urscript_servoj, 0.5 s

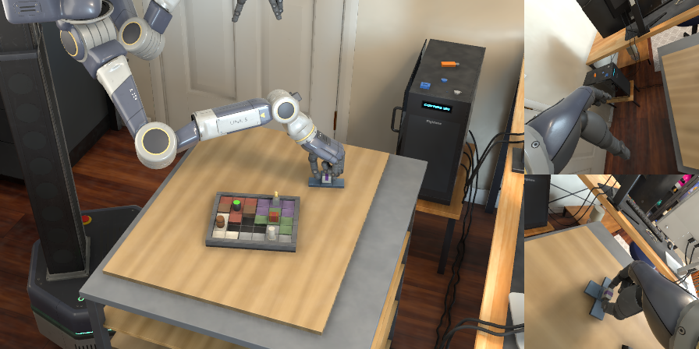R joints 54 54 -68 70 34 -60 25, 616 -377 42, 0 -1 -100, 97 -24 1, 14, tips 15 26 125, 15 65 126, 7 44 74, -10 40 66, -21 39 60. L joints -63 72 45 95 -60 -99 -12, 506 14 294, 0 0 -100, -100 0 0, 96, tips 15 12 123, 21 -106 124, 4 -106 125, -13 -107 122, -28 -104 102. Torso joints 521. Base. Camera 231 -1713 1130, 13 78 -62, 99 -17 0
servoj([0.9438, 0.9507, -1.1938, 1.2284, 0.5984, -1.0548, 0.4321]) # right
rq_move(219) # right
set_thumb([0.015, 0.026, 0.125]) # right
set_index([0.015, 0.065, 0.126]) # right
set_middle([0.007, 0.044, 0.074]) # right
set_ring([-0.010, 0.040, 0.066]) # right
set_little([-0.021, 0.039, 0.060]) # right
servoj([-1.1028, 1.2653, 0.7833, 1.6637, -1.0555, -1.7198, -0.2104]) # left
rq_move(0) # left
set_thumb([0.015, 0.012, 0.123]) # left
set_index([0.021, -0.106, 0.124]) # left
set_middle([0.004, -0.106, 0.125]) # left
set_ring([-0.013, -0.107, 0.122]) # left
set_little([-0.028, -0.104, 0.102]) # left
set_torso([0.521])
set_base([0.000, 0.000, 0.0000])

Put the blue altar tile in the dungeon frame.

servoj([0.9437, 0.9495, -1.1940, 1.2279, 0.5975, -1.0532, 0.4319]) # right
rq_move(255) # right
set_thumb([0.016, 0.037, 0.122]) # right
set_index([0.017, 0.052, 0.123]) # right
set_middle([0.007, 0.044, 0.072]) # right
set_ring([-0.010, 0.040, 0.064]) # right
set_little([-0.021, 0.039, 0.058]) # right
set_base([0.000, 0.000, 0.0002])
